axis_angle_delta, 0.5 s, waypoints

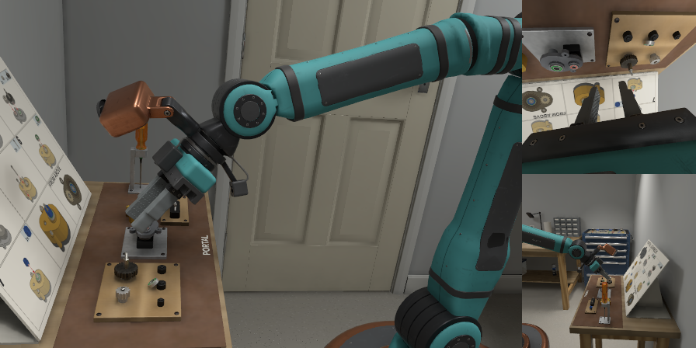R 681 70 81, 67 14 -73, -21 98 0, 32. Camera 691 760 433, -24 -90 -36, -97 22 11

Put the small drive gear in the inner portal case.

position: 2.0 10.2 -2.2; rotation: 0.00 -0.10 -0.99 5.4
